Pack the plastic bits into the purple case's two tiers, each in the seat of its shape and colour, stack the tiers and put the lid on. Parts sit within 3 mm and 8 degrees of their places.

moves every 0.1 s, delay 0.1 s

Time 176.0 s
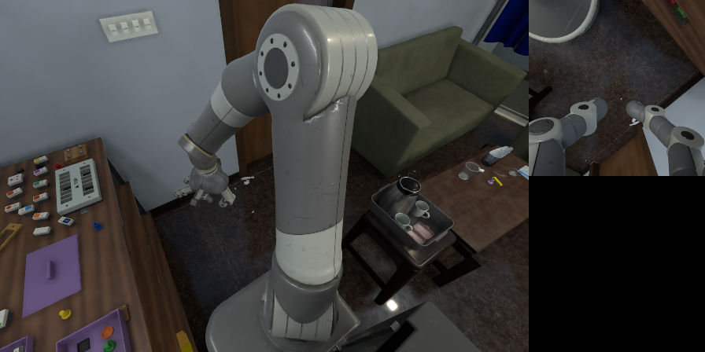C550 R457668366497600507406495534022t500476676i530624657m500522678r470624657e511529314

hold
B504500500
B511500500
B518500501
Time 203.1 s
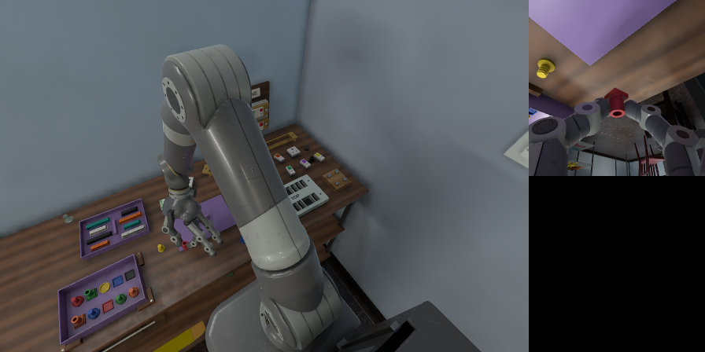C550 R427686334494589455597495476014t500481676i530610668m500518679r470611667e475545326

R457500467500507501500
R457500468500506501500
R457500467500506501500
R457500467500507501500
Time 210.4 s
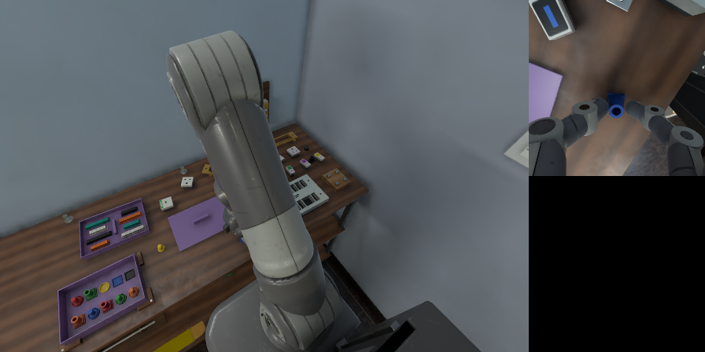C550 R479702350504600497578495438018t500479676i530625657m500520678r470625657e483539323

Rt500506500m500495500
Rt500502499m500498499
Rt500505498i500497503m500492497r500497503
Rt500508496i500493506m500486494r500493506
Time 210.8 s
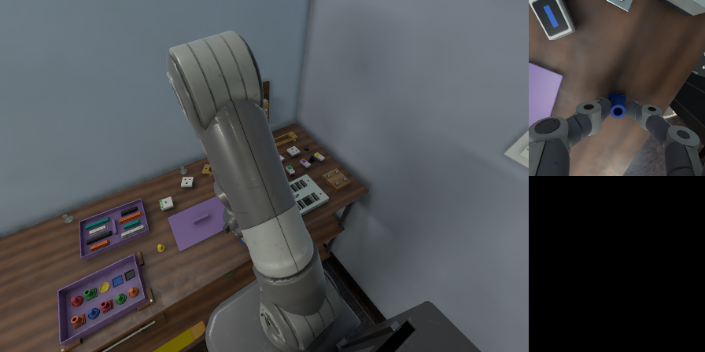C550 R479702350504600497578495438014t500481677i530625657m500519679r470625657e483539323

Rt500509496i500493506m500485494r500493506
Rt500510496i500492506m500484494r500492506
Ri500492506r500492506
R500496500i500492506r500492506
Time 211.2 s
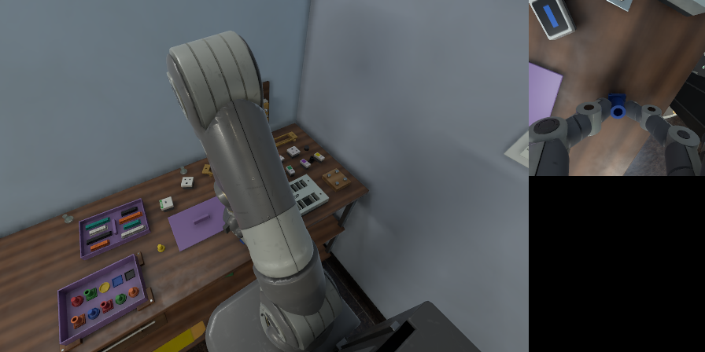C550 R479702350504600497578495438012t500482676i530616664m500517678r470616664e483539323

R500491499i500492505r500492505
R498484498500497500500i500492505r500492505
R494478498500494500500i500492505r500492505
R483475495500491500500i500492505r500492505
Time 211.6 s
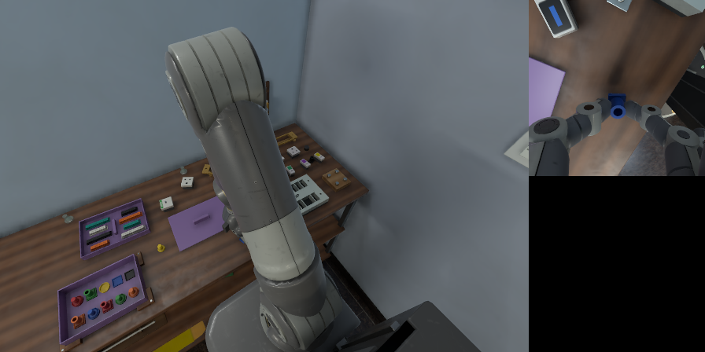C550 R478697349504600497580495440012t500482676i530607670m500517678r470607670e485535316

R472475490500489500500r500492505
R462480486500487499500
R455486484500485499500
R452492483500485500500e490500490
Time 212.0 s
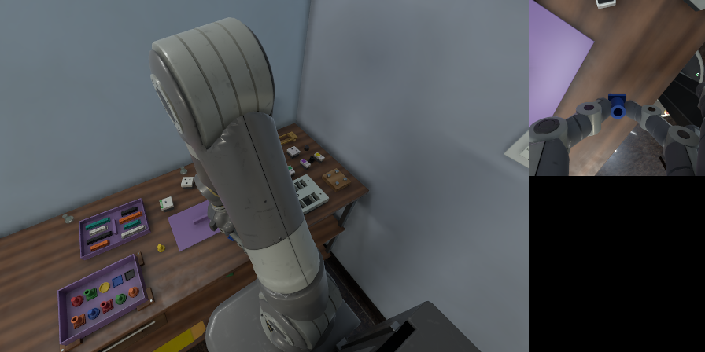C550 R465687345505600498589495455012t500482676i530600675m500517678r470599675e483531305

R452496482499485501500
R452498483499485501500r500501499
R451499483500485501500
R451500482500485501500
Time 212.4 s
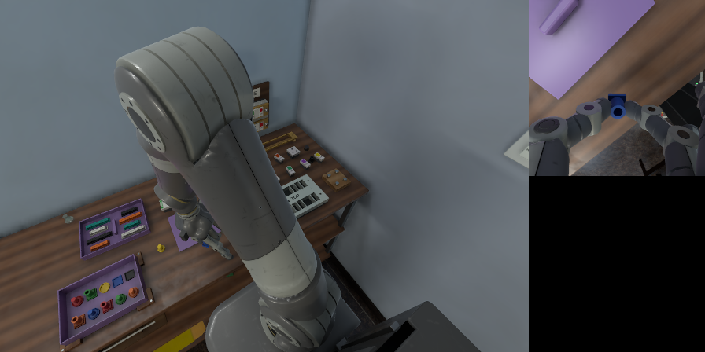C550 R443686337505600499597495478012t500482676i530600675m500517678r470598675e476533302

R452500482500485500500r500498500
R452500483500485500500
R452500483499485501500r500497501
R452500482499485501500
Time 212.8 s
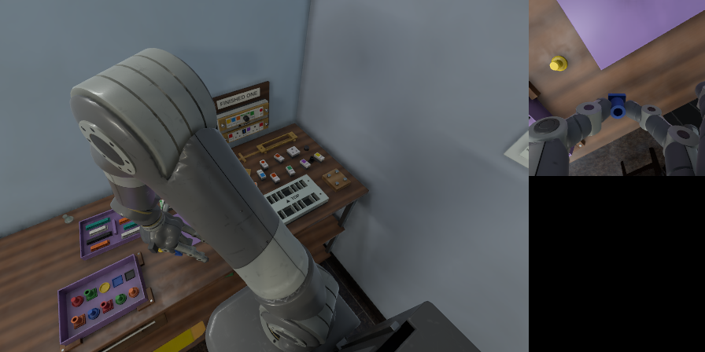C550 R422686330506600500600494500012t500482676i530600675m500517678r470596675e467537300

R452500483500485501500
R451500483500485501500
R452501483500485501500e479515500
R452503483500485501500
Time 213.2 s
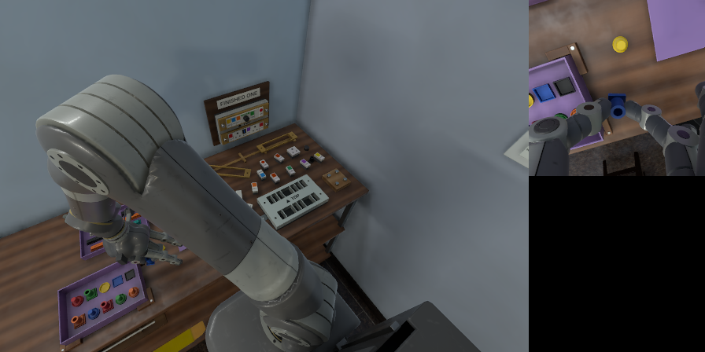C550 R400686322505600501597495524012t500482676i530600675m500517678r470595676e457544299

R453504484500485501500
R458508484500487501500
R466511487500489501500
R477514492500491501500
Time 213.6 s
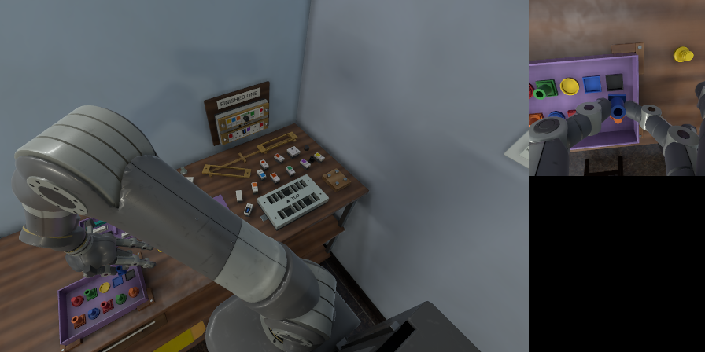C550 R381689315505600502590495544012t500482676i530600675m500517678r470595676e446552298

R487514496500493501500
R495509498
hold
hold
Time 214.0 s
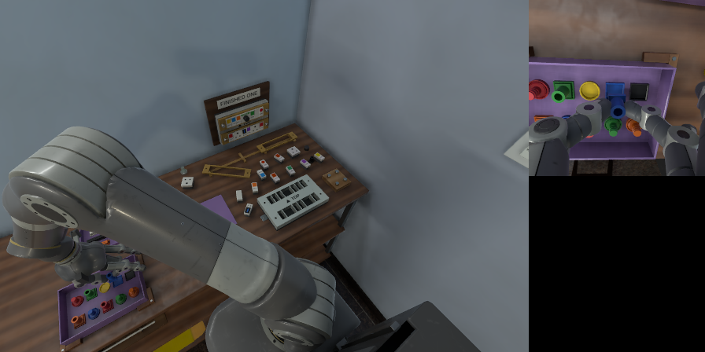C550 R376693313504600503586495551012t500482676i530600675m500517678r470595676e443556298

hold
hold
R499509500500500499500
R499517500501500499500
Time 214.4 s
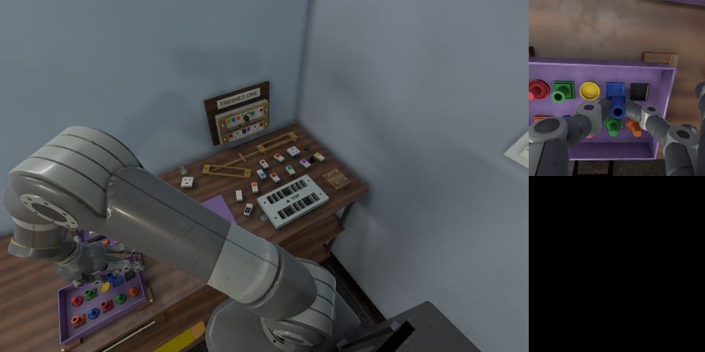C550 R375693313504600503586495551012t500482676i530600675m500517678r470595676e442557298

R499519500501501499500
R499513500
R500509500
R500506500t500507498m500488496r500499500
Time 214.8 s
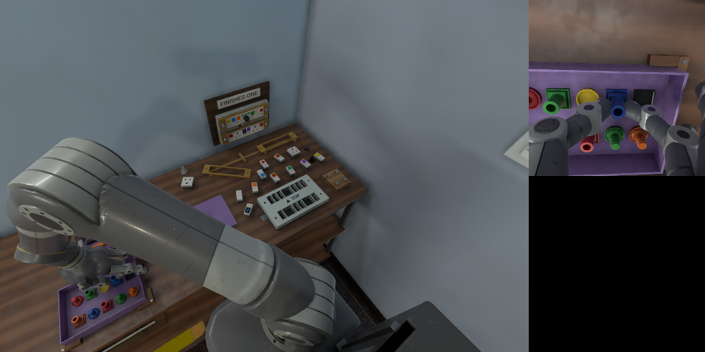C550 R375701313506600503586493550012t500482676i530600675m500517678r470595676e439561298

Rt500502499m500496499r500499500
R501501500t500499500m500501500r500501500
Rt500498500m500502500r500501500
Rt500497500m500503500
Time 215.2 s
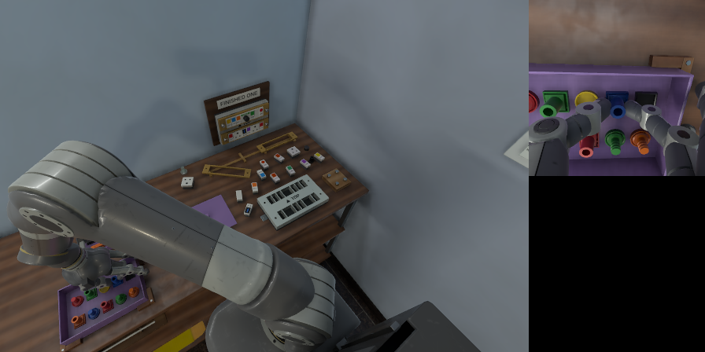C550 R375702313505600503586494550014t500481676i530600675m500519678r470595676e438561298

Rt500496500m500504500
Rt500496500
Rt500496500i500509494m500502500r500511494
Rt500496500
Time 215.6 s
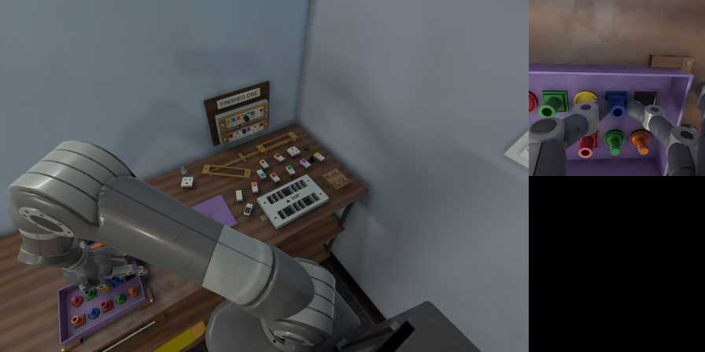C550 R375702313505600503586494550021t500478676i530600675m500522678r470596676e439561298

Ri500508495r500509495
Rt500497500
R499498500t500497501
R499493500500499500500t500497501
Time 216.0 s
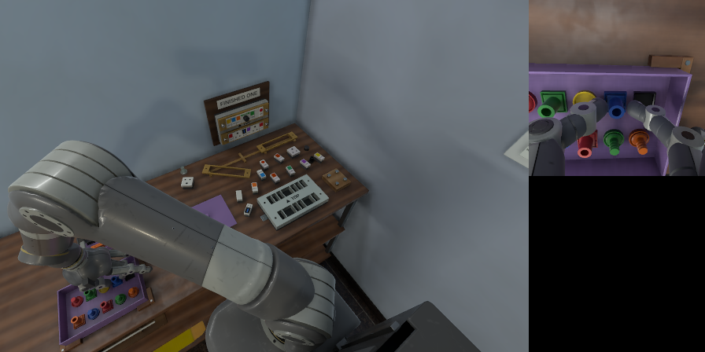C550 R375702313505600503586494550023t500476675i530609669m500523678r470606670e439561298

R501486501t500499500i500505497r500507496
R507478505500497500500i500510493r500511493
R513474510500495500500t500499500i500512491m500502500r500513491
R523477518500493499500i500510492r500512491e522479510
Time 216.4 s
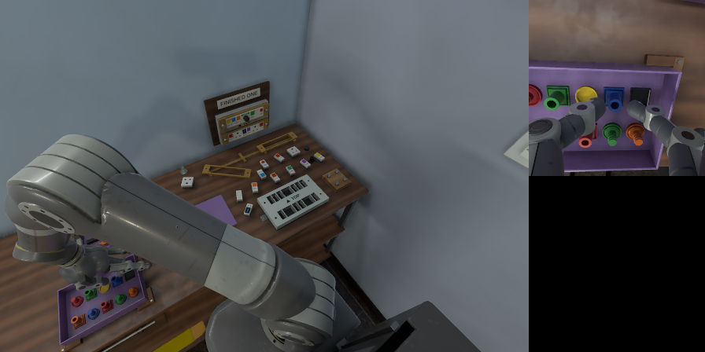C550 R377695315505600504584494553025t500475676i530615665m500523678r470613666e444555298

R532482525500491499500i500507494r500509493e525479514
R539488530500491499500e527480514
R542492532500490499500i500502498e526483514
R543496533501490499500r500501499e525485514
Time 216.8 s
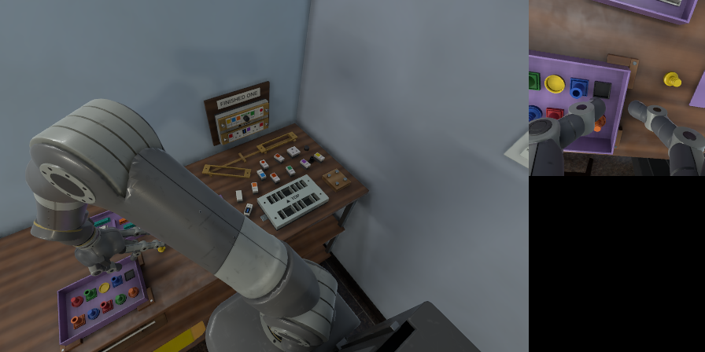C550 R394687328505600505575493566028t500474676i530624658m500524678r470624658e455546304

R543498533501490499500
R543499533500490499500
R543500533500491499500
R543500533501491499500
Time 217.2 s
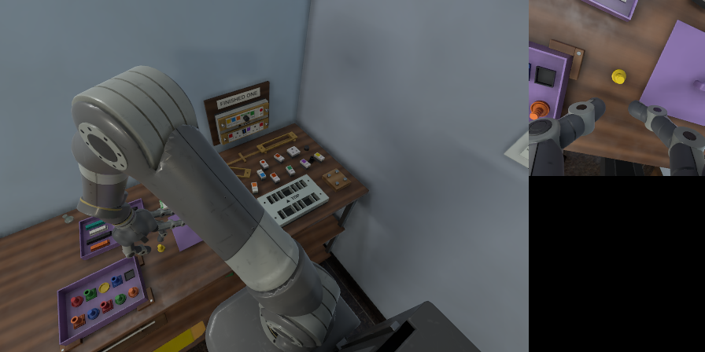C550 R411687340505600506566492575028t500474676i530624657m500524678r470625657e466541310

R542500533501490499500
R542500533501490499500
R543500533501490499500
R543500533500490499500
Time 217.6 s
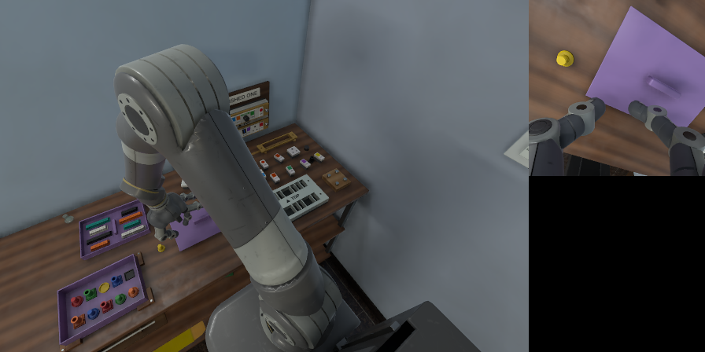C550 R429687355504600508553491584028t500474676i530624657m500524678r470625657e476538315

R543500533500491499500
R543500533501491499500e525498515
R543499533501490500500
R543499533501490500500
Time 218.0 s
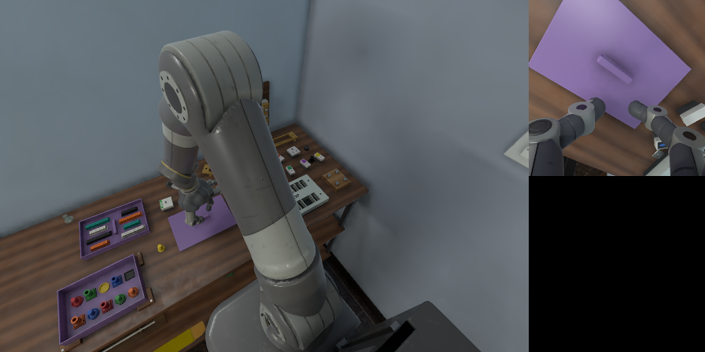C550 R449687369504599509540490591028t500474676i530624657m500524678r470625657e487537322

R543500533501490499500
R542501533501490499500
R543500533501491500500
R544500533501491500500
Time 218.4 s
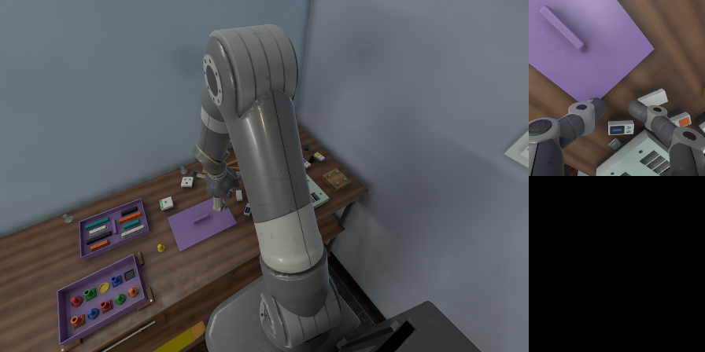C550 R468687384503599511525489596028t500474676i530624657m500524678r470625657e498538328

R543499534501490500500
R542500533501490499500
R543500533501490499500
R543500533501490500500
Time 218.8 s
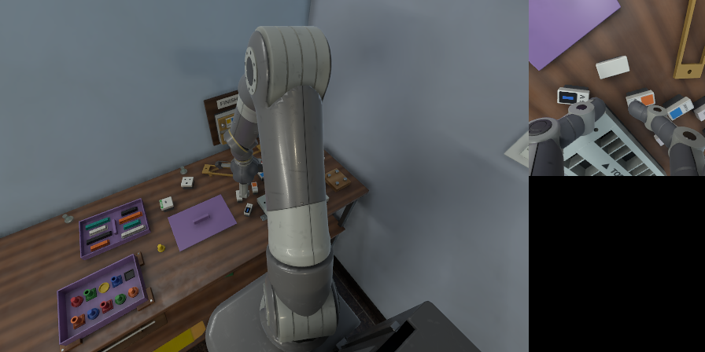C550 R487687398501599512510488599028t500474676i530624657m500524678r470625657e510540334

R543500533501490500500e534510515
R543500533501490500500
R543500533501490500500
R542500533501490500500
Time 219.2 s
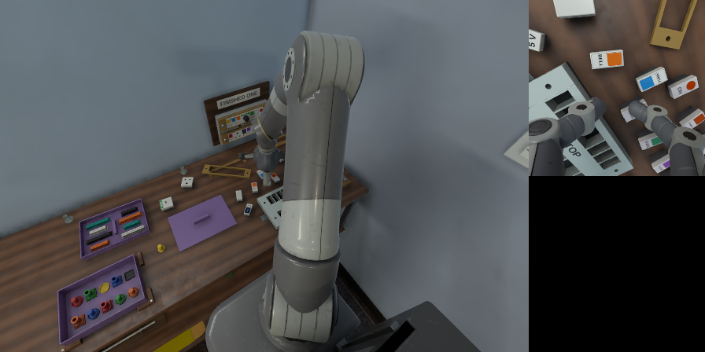C550 R506687413499599513494487599028t500474676i530624657m500524678r470625657e525546341

R543500533501491500500
R543500533501491500500
R543500533501490500500
R542500533501490500500
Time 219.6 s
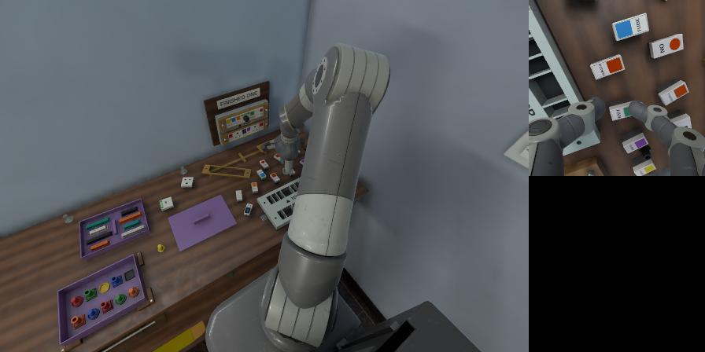C550 R525687428497599513480486597028t500474676i530624657m500524678r470625657e538554346

R543500533501490500500
R543502533501490500500
R542505532501490500500e527532512
R537509529502491500500
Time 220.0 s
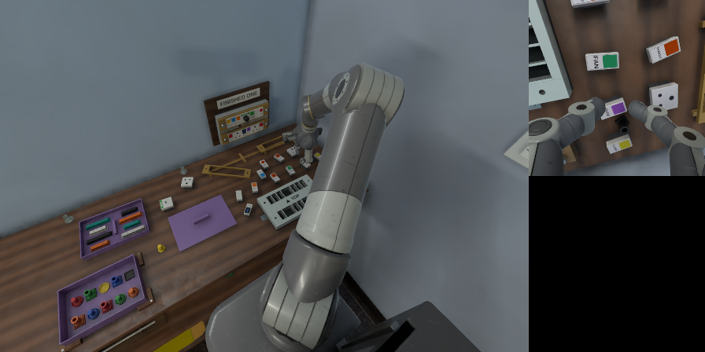C550 R546688444494599513463486592028t500474676i530624657m500524678r470625657e550567351

R531511524502493500500
R521513516501494500500
R511514510501496500500
R504509504501498500500
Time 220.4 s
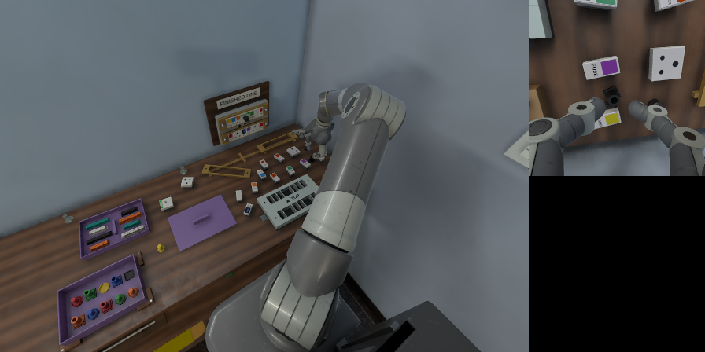C550 R556693451492599513455485588028t500474676i530624657m500524678r470625657e555578356

R501503501
hold
hold
R499507500496503497500
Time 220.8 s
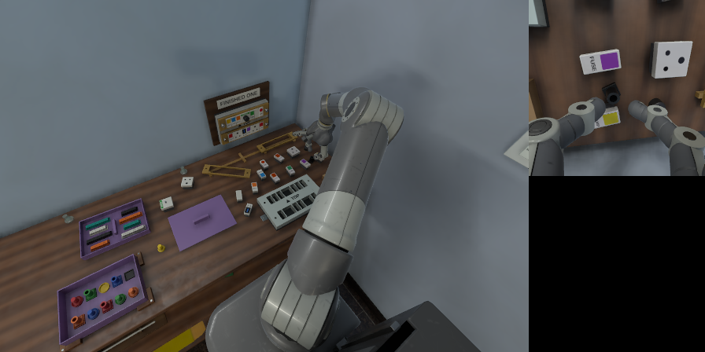C550 R557694452492599514454484587028t500474676i530624657m500524678r470625657e556579356

R498513501492505495500
R497516502493504496500
R499514501496503498500
R501510499
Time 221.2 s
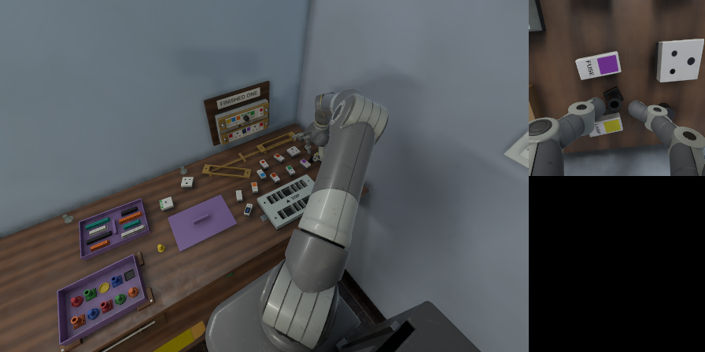C550 R556700452498600505458494591028t500474676i530624657m500524678r470625657e550585361

R501506500t500504500m500495500
R500504500t500505500
Rt500505500m500495500
R500500500t500505500m500494500
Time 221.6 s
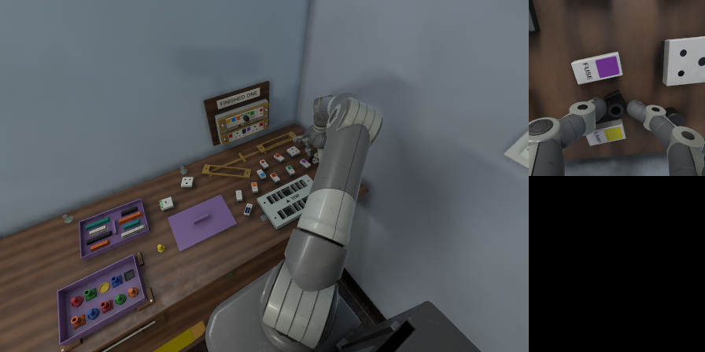C550 R556703452498600505459495591020t500477676i530624657m500520678r470625657e550586362

Rt500505500m500495500
Rt500505500m500494500
Rt500502499m500496498r500499501
Rt500502498i500495505m500495497r500496504
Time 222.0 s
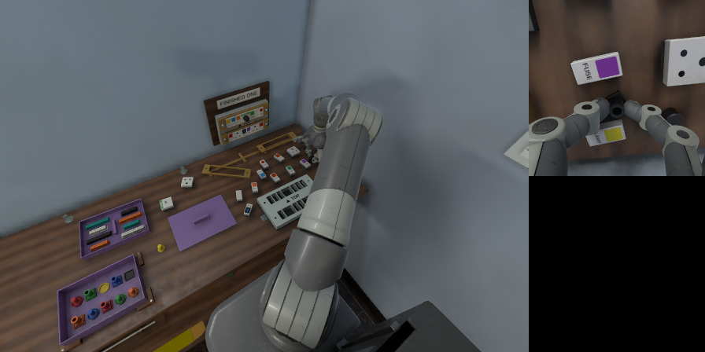C550 R556702452498600505459495591015t500480676i530624657m500518679r470625657e550587362

Ri500493506r500494505
Ri500493506r500494505
Rt500503499i500495504m500496499r500496503
Ri500496503
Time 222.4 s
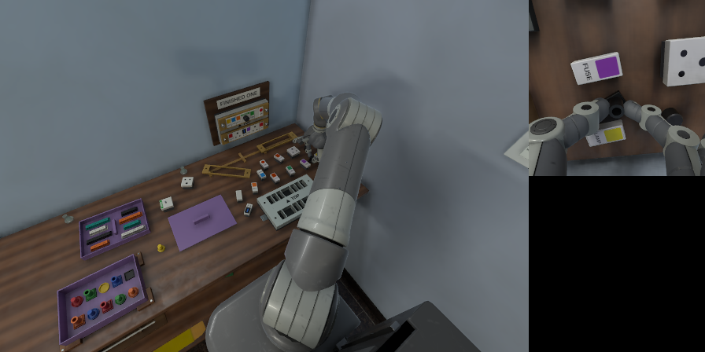C550 R556702452498600505459495591014t500479675i530618663m500517678r470616664e550587362

R500496500
R499491499i500497502r500503498
R498483498i500497502
R495477495500501500500
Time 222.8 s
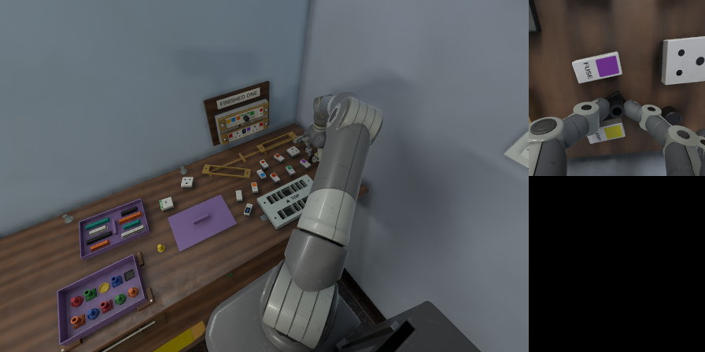C550 R556700452498600505459495591015t500480675i530614665m500517678r470614666e549584361

R486474489500502500500i500497502
R475475481500502500500
R466480474500502500500
R461485469500503500500
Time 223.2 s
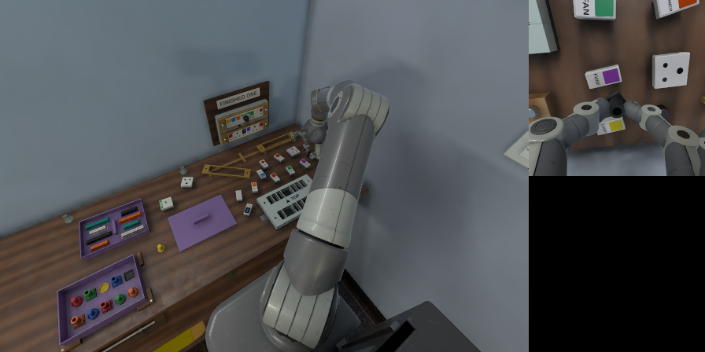C550 R548689446498600506461494592014t500480675i530612667m500517678r470616665e546569355

R459491467500503501500e487469483
R459495467499503501500e487474484
R459497467499503500500e484477486
R458498468500502500500
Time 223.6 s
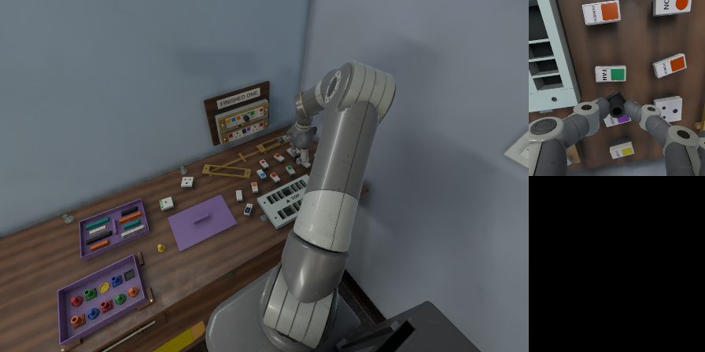C550 R530685432498600506466494594014t500480675i530611667m500517678r470616665e539556348

R458500467500502500500
R459500467499503501500
R459500467499503501500
R459500468500502500500
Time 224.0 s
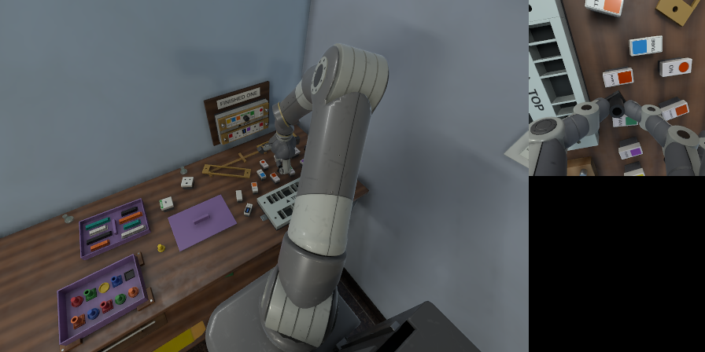C550 R509685415498600507470493595014t500480675i530611667m500517678r470616665e529548342

R458500467500502500500
R458499467500503500500
R458500467500503500500
R458500467500503501500
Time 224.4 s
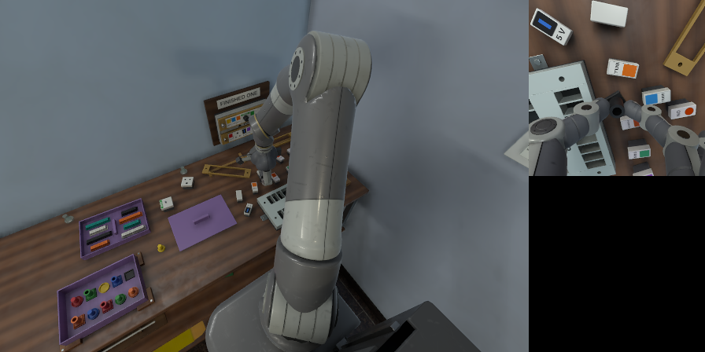C550 R493685403499600507474492596014t500480675i530611667m500517678r470616665e518542336

R459500468499502501500e481492490
R459500467499502500500e480493490
R459500467500503500500e478494489
R458500467500503500500
